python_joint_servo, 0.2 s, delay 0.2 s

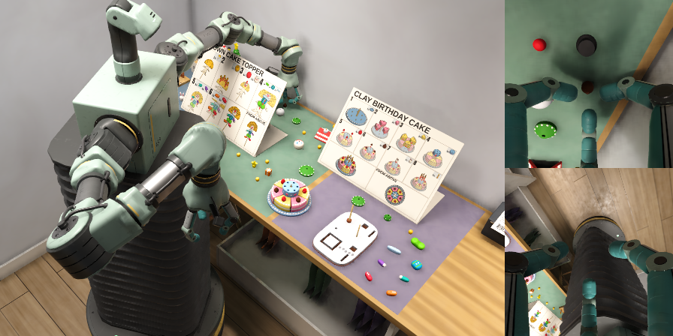R joints 130 68 -98 124 -110 133 8, 331 -327 1172, 0 0 -100, -100 -5 0, 53, tips 0 -35 147, 30 17 147, -30 18 146. L joints 64 78 -94 57 -98 73 61, 353 700 808, 1 1 -100, -26 96 1, 28, tips 0 22 133, 19 -11 133, -19 -10 133. Torso joints 391. Base. Camera 552 -1004 2018, -14 72 -68, 97 23 4
right.servo_j([2.272, 1.179, -1.702, 2.165, -1.916, 2.327, 0.131])
right.gripper.move(0.053)
right.move_thumb(0.000, -0.035, 0.147)
right.move_index(0.030, 0.017, 0.147)
right.move_middle(-0.030, 0.018, 0.146)
left.servo_j([1.117, 1.367, -1.639, 1.001, -1.717, 1.268, 1.073])
left.gripper.move(0.028)
left.move_thumb(0.000, 0.022, 0.133)
left.move_index(0.019, -0.011, 0.133)
left.move_middle(-0.019, -0.010, 0.133)
torso.move(0.391)
base.move(0.000, 0.000, 0.000)

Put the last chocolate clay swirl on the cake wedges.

left.servo_j([1.040, 1.320, -1.635, 0.935, -1.647, 1.192, 1.048])
left.move_index(0.019, -0.011, 0.132)
